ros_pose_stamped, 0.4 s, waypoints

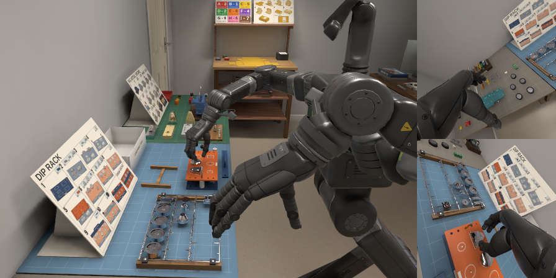R 436 -219 120, 0 0 -100, 79 62 0, 27, tips 15 27 124, 24 68 125, 6 69 125, -10 40 66, -22 39 59. L 304 473 371, 0 0 -100, -100 0 0, 96, tips 15 12 123, 21 -106 124, 4 -106 125, -13 -107 122, -28 -104 102. Base. Camera 365 869 687, 3 -91 -42, -100 -3 0
right_pose: {position: {x: 0.4363, y: -0.2190, z: 0.1200}, orientation: {x: 0.437, y: 0.899, z: 0.000, w: 0.001}}
right_gripper: {position: 0.0268}
right_thumb: {thumb_x: 0.0153, thumb_y: 0.0266, thumb_z: 0.1240}
right_index: {index_x: 0.0235, index_y: 0.0678, index_z: 0.1252}
right_middle: {middle_x: 0.0062, middle_y: 0.0691, middle_z: 0.1251}
right_ring: {ring_x: -0.0102, ring_y: 0.0400, ring_z: 0.0657}
right_little: {little_x: -0.0215, little_y: 0.0388, little_z: 0.0591}
left_pose: {position: {x: 0.3042, y: 0.4727, z: 0.3708}, orientation: {x: -0.708, y: 0.707, z: -0.002, w: 0.001}}
left_gripper: {position: 0.0960}
left_thumb: {thumb_x: 0.0150, thumb_y: 0.0120, thumb_z: 0.1231}
left_index: {index_x: 0.0211, index_y: -0.1056, index_z: 0.1242}
left_middle: {middle_x: 0.0040, middle_y: -0.1062, middle_z: 0.1253}
left_ring: {ring_x: -0.0126, ring_y: -0.1069, ring_z: 0.1215}
left_little: {little_x: -0.0282, little_y: -0.1044, little_z: 0.1022}
base: {forward: 0.0000, left: 0.0000, turn_left: 0.000}

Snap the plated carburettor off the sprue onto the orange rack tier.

right_pose: {position: {x: 0.4179, y: -0.1448, z: 0.1233}, orientation: {x: 0.231, y: 0.973, z: -0.001, w: -0.001}}
right_gripper: {position: 0.0300}
right_thumb: {thumb_x: 0.0154, thumb_y: 0.0239, thumb_z: 0.1246}
right_index: {index_x: 0.0235, index_y: 0.0688, index_z: 0.1252}
right_middle: {middle_x: 0.0062, middle_y: 0.0693, middle_z: 0.1250}
right_ring: {ring_x: -0.0102, ring_y: 0.0400, ring_z: 0.0667}
right_little: {little_x: -0.0215, little_y: 0.0388, little_z: 0.0601}
left_pose: {position: {x: 0.3041, y: 0.4728, z: 0.3707}, orientation: {x: -0.708, y: 0.707, z: -0.002, w: 0.001}}
base: {forward: 0.0000, left: -0.0001, turn_left: 0.000}
